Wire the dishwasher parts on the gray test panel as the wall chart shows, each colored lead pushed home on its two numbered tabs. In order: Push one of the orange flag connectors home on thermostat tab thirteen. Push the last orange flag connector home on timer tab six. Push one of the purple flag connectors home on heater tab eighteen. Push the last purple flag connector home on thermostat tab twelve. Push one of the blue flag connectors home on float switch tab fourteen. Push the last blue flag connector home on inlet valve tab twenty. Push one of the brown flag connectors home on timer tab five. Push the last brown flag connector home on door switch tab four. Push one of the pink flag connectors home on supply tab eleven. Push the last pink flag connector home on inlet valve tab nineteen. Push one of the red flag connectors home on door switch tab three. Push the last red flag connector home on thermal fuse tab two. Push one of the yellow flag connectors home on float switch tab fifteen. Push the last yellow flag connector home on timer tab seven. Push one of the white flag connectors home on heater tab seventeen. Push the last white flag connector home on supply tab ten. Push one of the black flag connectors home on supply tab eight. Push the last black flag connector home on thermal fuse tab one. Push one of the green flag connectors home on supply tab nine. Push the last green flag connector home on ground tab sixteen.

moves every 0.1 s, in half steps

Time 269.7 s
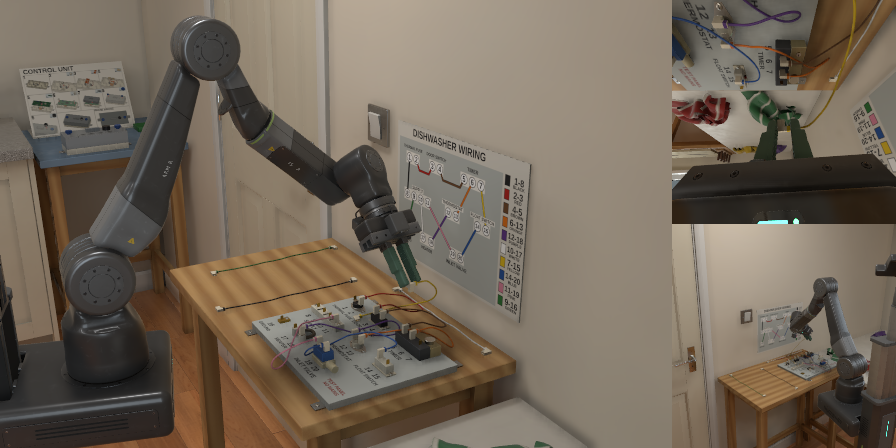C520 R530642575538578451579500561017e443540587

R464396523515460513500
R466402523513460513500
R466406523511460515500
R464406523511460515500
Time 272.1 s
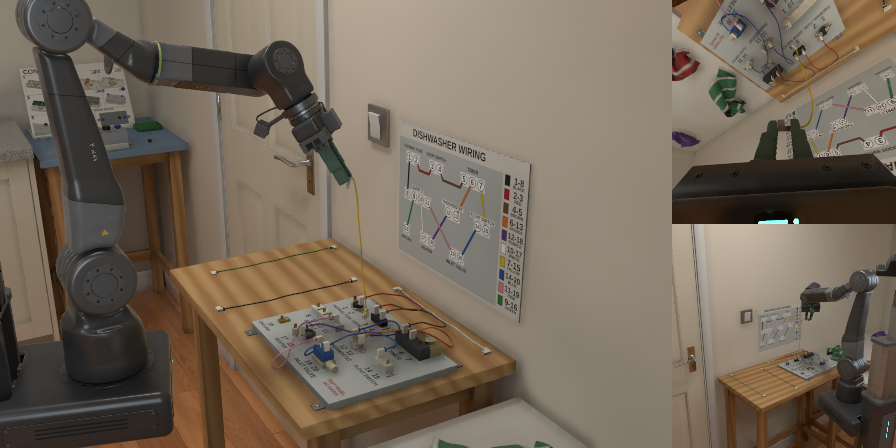C520 R503600588551586492516500599017e390525563

hold
hold
hold
hold
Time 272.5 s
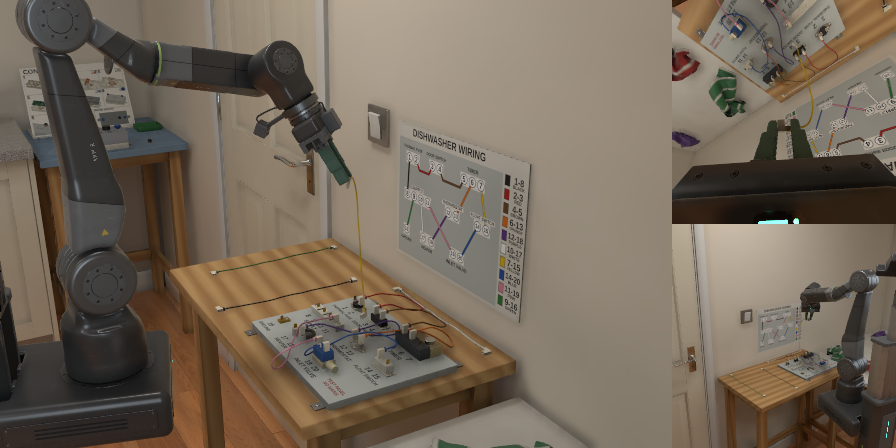C520 R503600588551586492516500599017e390525563

hold
hold
hold
hold
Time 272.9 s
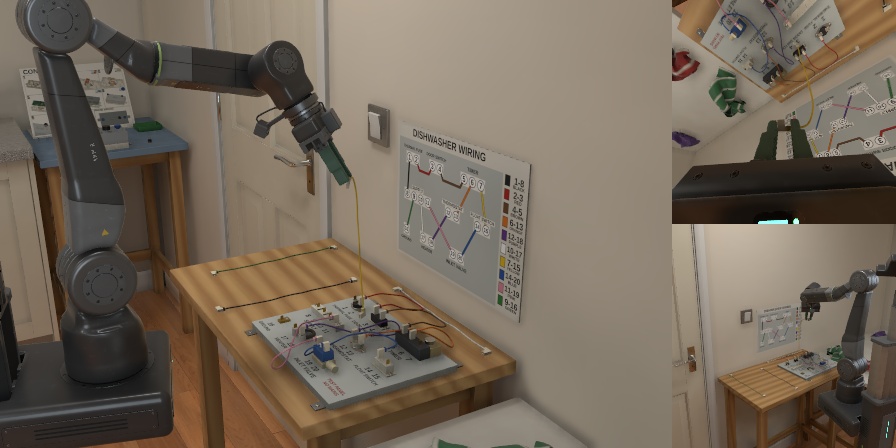C520 R503600588551586492516500599017e390525563

hold
hold
R500502500
R502522500
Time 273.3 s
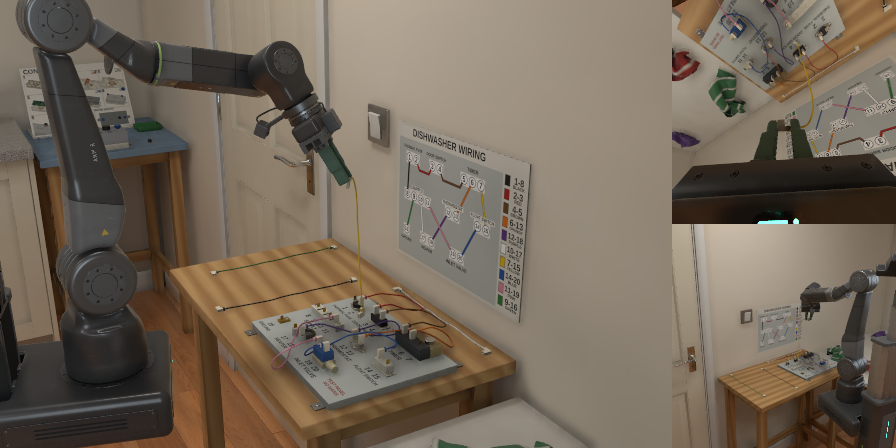C520 R503600589551586492516500599017e390525563

R508544503
R537554513500504498500
R568554522500510496500
R593558526500516496500
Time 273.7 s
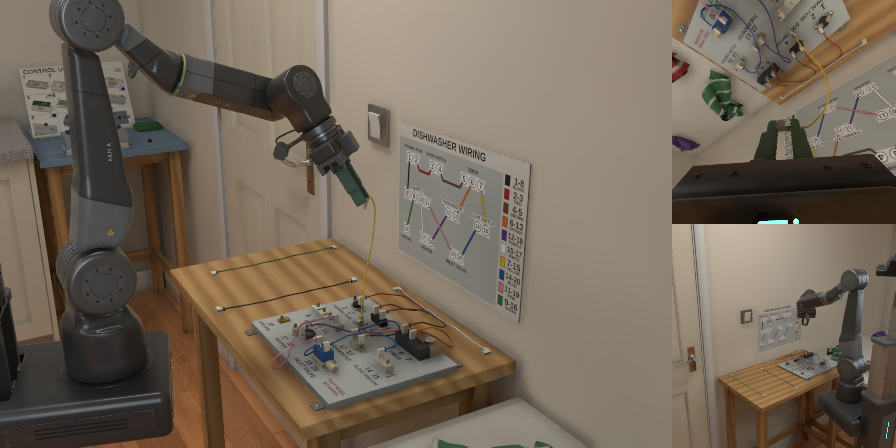C520 R513612592551585489521500598017e401525569

R602562521499522494500
R594570492497532492500
R576576457497542488500
R550576425495550486500
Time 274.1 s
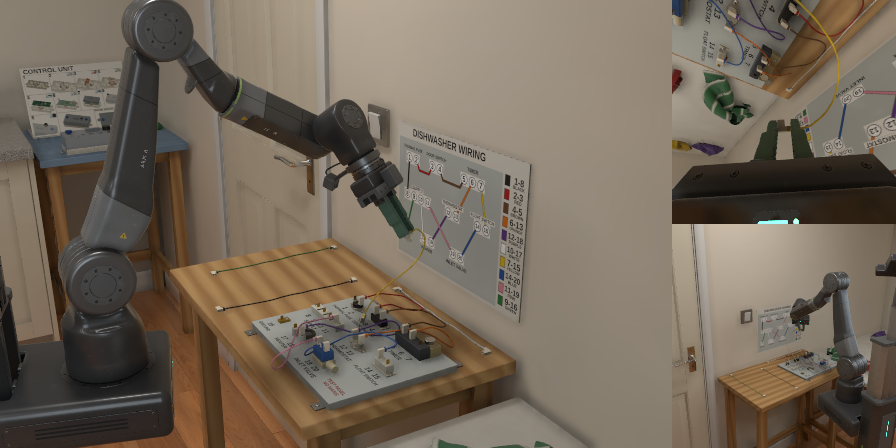C520 R532628588551582473546500589017e425531581

R524576406493554489500
R499576398493554489500
R477578402493552489500
R454578412491546493500
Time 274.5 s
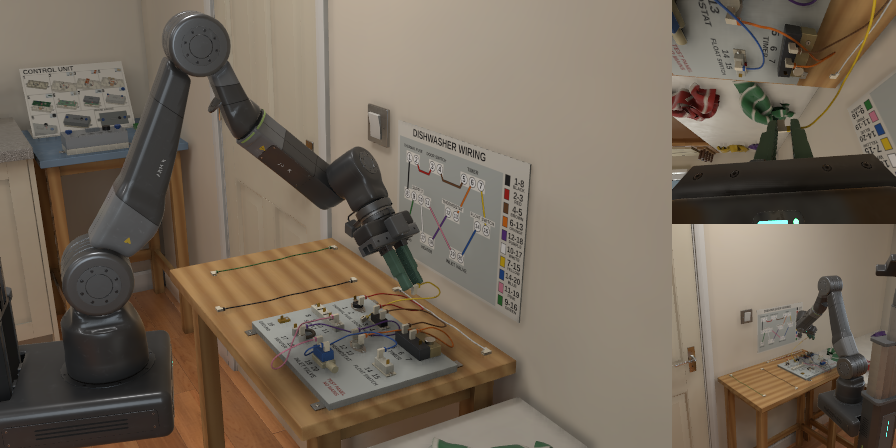C520 R531645567541576451577500564017e440537582

R439578425492540495500
R445574445494530497500
R459570464496520496500
R478556482498512498500
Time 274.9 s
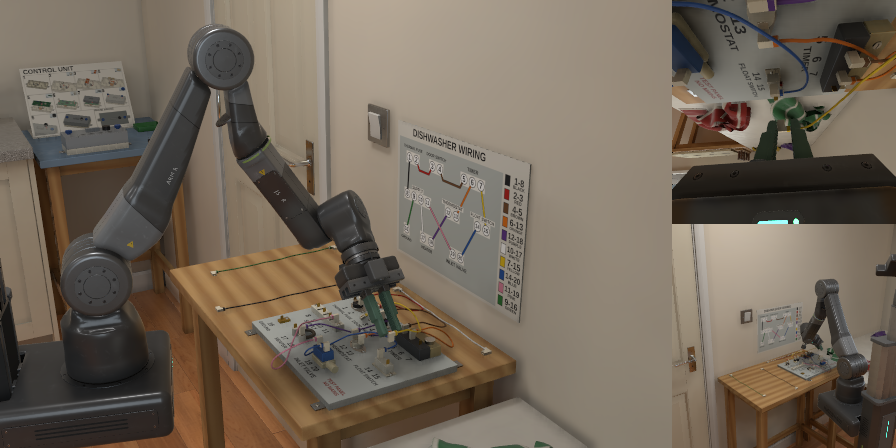C520 R522660556533573440587500549017e450543582

R492540495500504500500
R496522498
hold
R498498500
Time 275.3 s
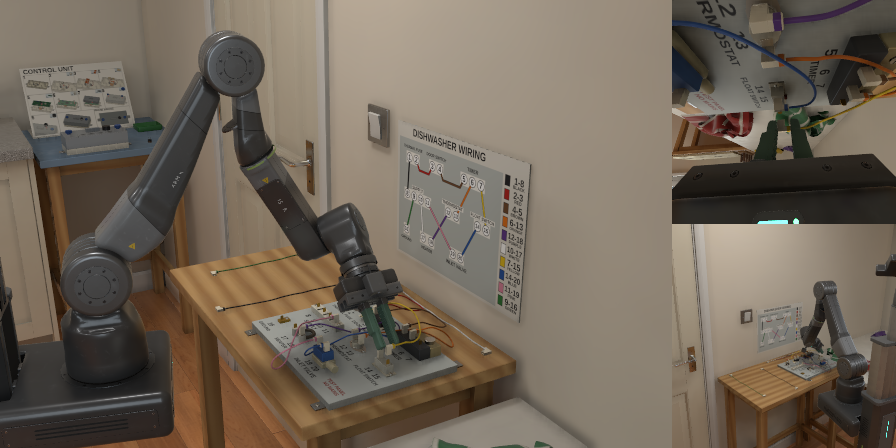C520 R520666556532573440588500547017e454546583

hold
hold
hold
hold
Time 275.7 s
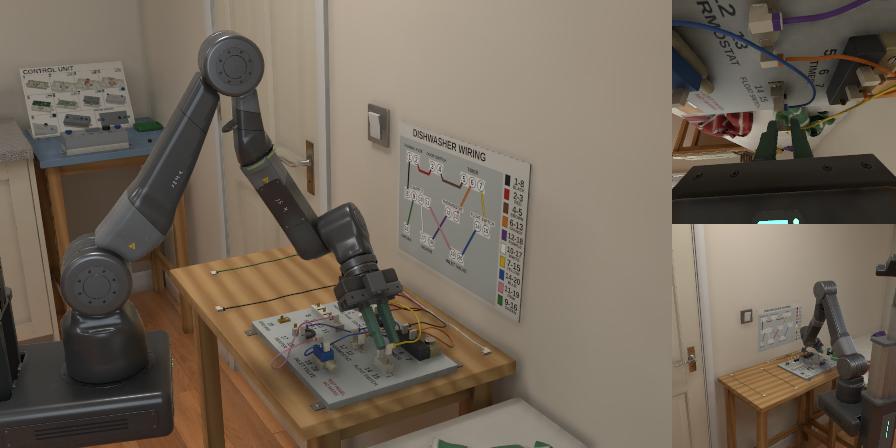C520 R521665556532573440588500547017e454546583

hold
hold
hold
R498504498
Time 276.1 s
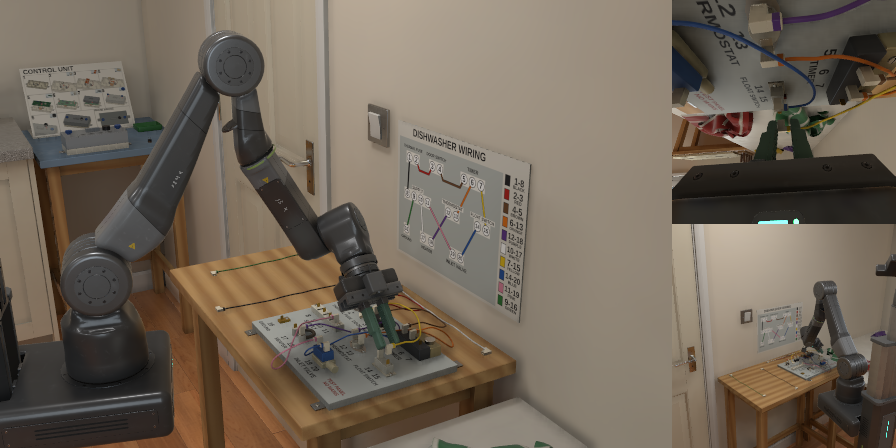C520 R521666556532573440588500547017e454546583

R496512498
R496514498
R498512498
R498512500
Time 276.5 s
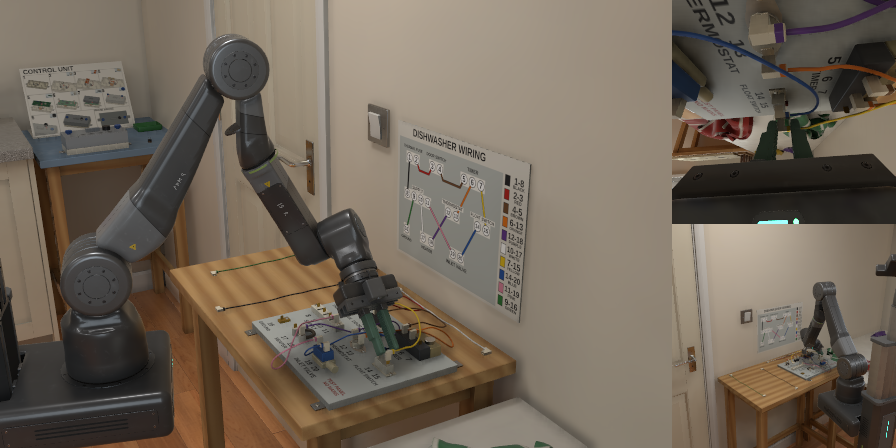C520 R520669555532573440588500547017e456547583

R498510500
R498508500
hold
hold
R498502500
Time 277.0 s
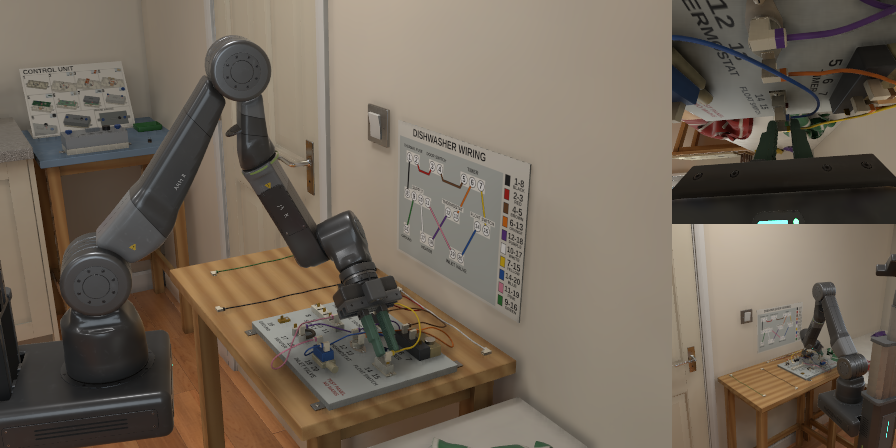C520 R520669555532572439588500547017e457548584

R498500500502500502510
R498498500502500502509
R498498500502500500500
hold
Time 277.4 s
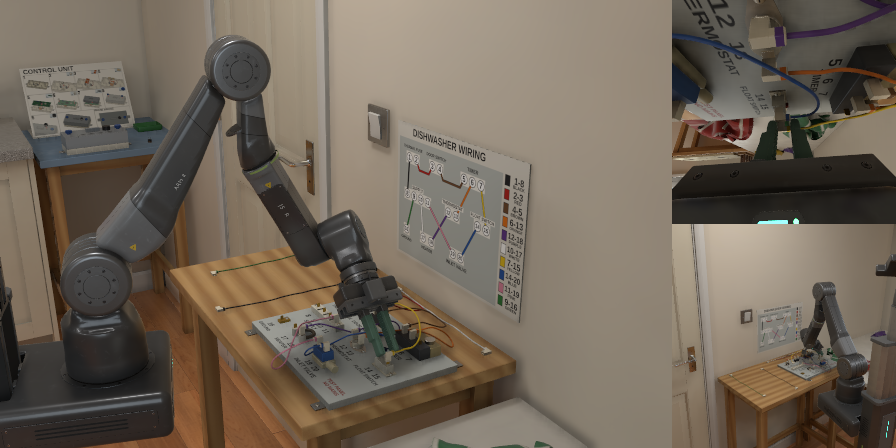C520 R520669555532573440588500547017e457548583

hold
hold
R498498498502500502500
R498494498517500509500
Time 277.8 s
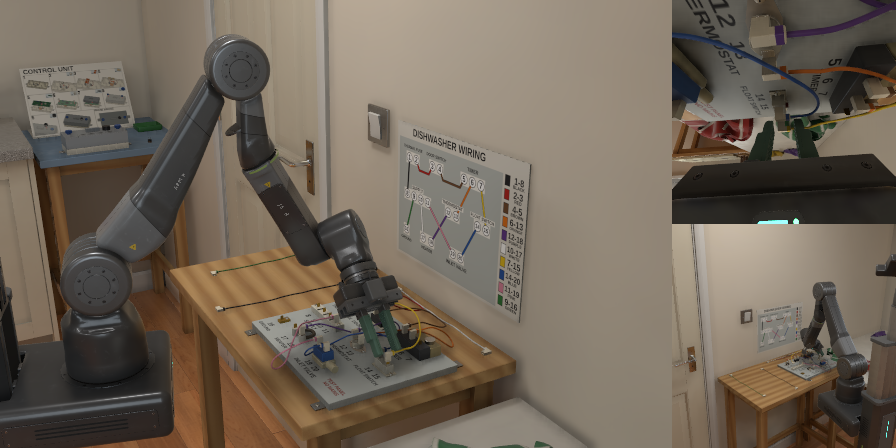C520 R520669555531574440588500547026e457547583

R500488496532502517500
R499484494542502522500
R500486496546500524500
R508492501552500525500
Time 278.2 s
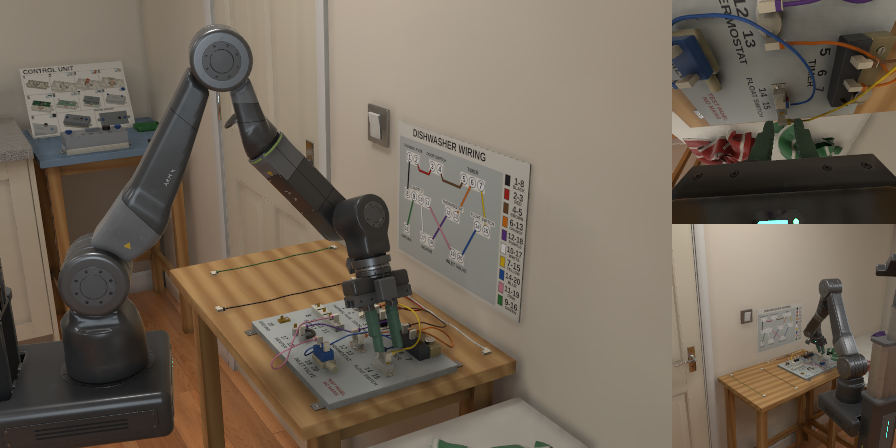C520 R521666554516593468589500546026e451543577

R513500507555500529500
R515502509546498526500
R511502507536498519500
R502504504519500510500
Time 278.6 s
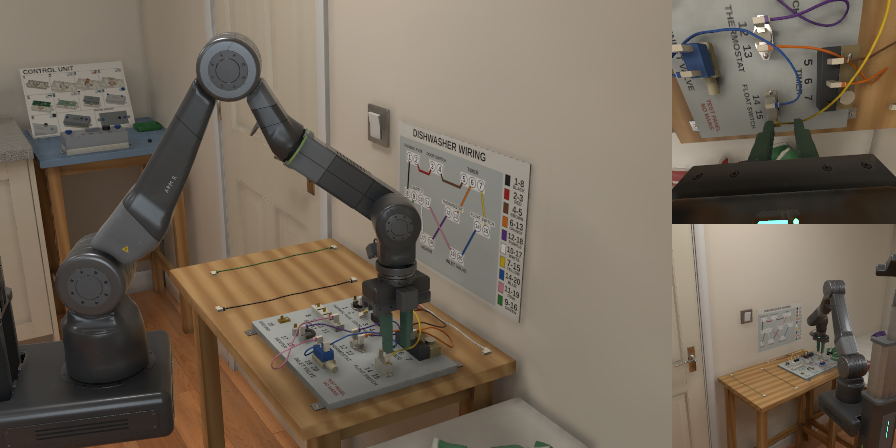C520 R524667556501600499588500547026e456545569

R498510500506500503500
R496512500
R496514500
R498518500
